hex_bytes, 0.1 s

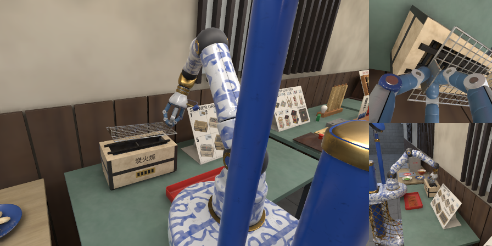R -48 392 924, -32 92 -20, -79 -38 -48, 2, tips 0 -9 147, 6 7 141, -6 7 141. Base. Camera 625, 2 38 92, 100 -5 0

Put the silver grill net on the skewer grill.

7B07C97FC800800800FD8800800800800800800800800800800800800
